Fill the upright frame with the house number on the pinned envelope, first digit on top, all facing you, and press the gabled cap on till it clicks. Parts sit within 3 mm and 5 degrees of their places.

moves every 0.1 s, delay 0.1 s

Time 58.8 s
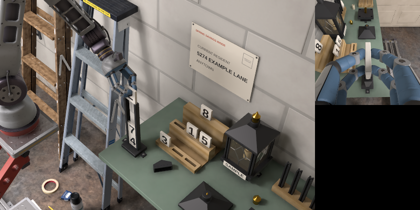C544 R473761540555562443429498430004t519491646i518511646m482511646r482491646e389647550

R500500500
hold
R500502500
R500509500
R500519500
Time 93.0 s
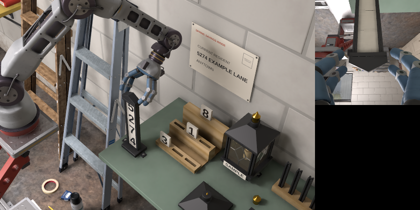C544 R476768542448568449570500429085t518450647i518550647m482550647r482450647e433673554

R500498500t500509500i500492500m500492500r500508500
Rt500510500i500490500m500490500r500510500
Rt500507500i500489500m500489500r500511500
Ri500495500m500490500r500510500
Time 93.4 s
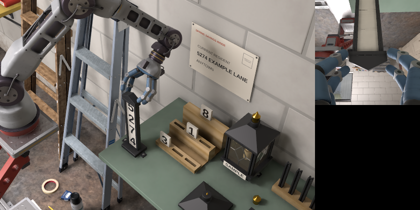C544 R476767542448568449570500429068t518459647i518543647m482543647r482457647e433672554

R500501500t500504500i500495500m500495500r500505500
R500502500t500505500i500496500m500496500r500504500
R500503500t500501500i500498500
R500504500t500508499i500488498m500487498r500513498
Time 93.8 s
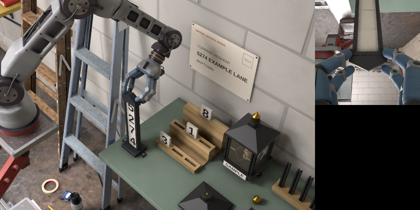C544 R476767542448568449570500429055t518465647i518535647m482535647r482465647e433673554

R500505500t500502500i500499500m500499500r500501500
R500508500i500501500r500499500
R500510500
R500512500
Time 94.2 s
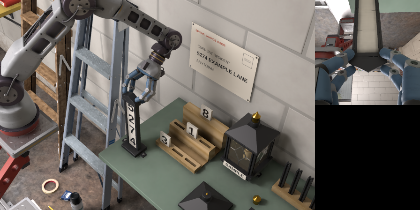C544 R477768541448568448570500429047t518468647i518531646m482533646r482467647e434673554

R500514500
R500516500
hold
R500516501
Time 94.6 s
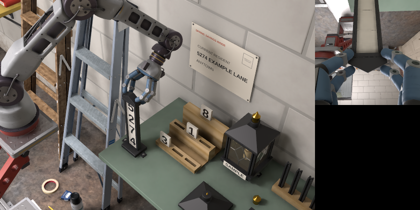C544 R476768541447566447570500429049t518468647i518533646m482533646r482466646e435674555

hold
hold
R500506500t500496500i500504500m500503502r500496502
R500495501504500497500t500492500i500507500m500508502r500491502
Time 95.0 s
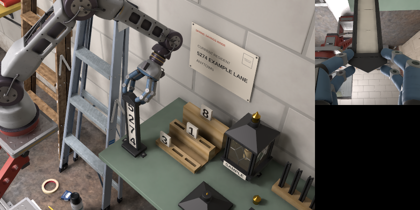C544 R476768541447566447570499429049t518468647i518533646m482533646r482467646e435674555

R501480501506500495500t500490500i500510500m500512501r500487501
R502465502508500492500t500489500i500511500m500513500r500489500
R504460504510500490500t500492500i500509500m500508499r500493499
R504462504510500490500r500497499
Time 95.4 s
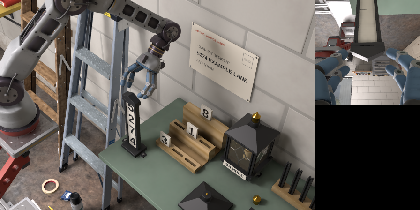C544 R477761542451573452570500429070t518457647i518543646m482545647r482455647e429668552

R504470503508500492500
R503479503506500494500
R502490502
hold
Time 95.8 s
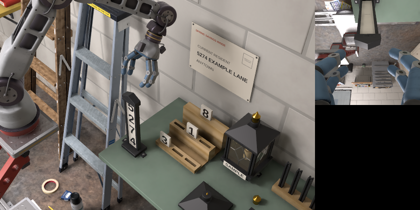C544 R479747544462584462570500429079t518452647i518548646m482548647r482452647e419660549

hold
hold
R500500500
hold
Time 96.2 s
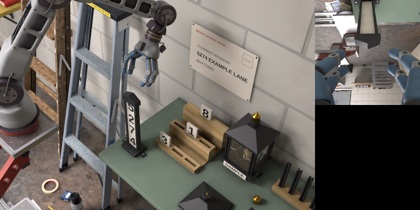C544 R479747544462584462570500429080t518452647i518548646m482549647r482452647e418660548

hold
hold
hold
hold
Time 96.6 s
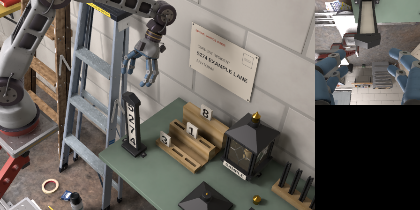C544 R479747544461584462570500429080t518452647i518548646m482549647r482452647e418660548

hold
hold
hold
hold
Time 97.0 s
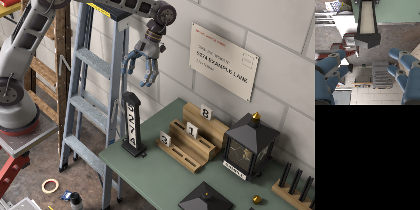C544 R479747544461584462570500429080t518452647i518548646m482549647r482452647e418660548

done
